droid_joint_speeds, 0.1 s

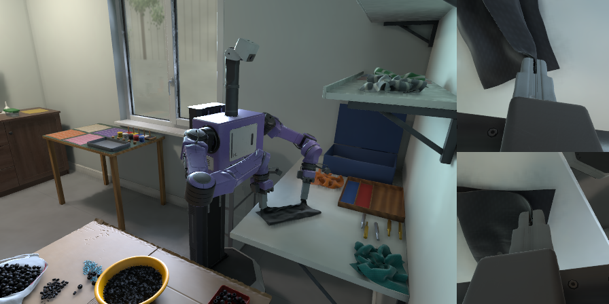R joints 74 44 92 140 -76 -109 -127, 306 -75 44, 10 6 -99, -97 22 -8, 2. L joints 47 54 123 129 -78 -100 -49, 401 118 46, 9 -29 -95, -55 78 -30, 2. Torso joints 692. Base. Camera 887 -968 651, -62 71 -33, 75 67 2

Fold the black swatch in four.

[-0.06, -0.06, -0.12, -0.04, -0.17, 0.02, -0.24, 0.94, -0.16, 0.08, -0.03, 0.02, -0.25, 0.26, -0.46, 0.95, 0.001, 0.000, 0.000, 0.00]
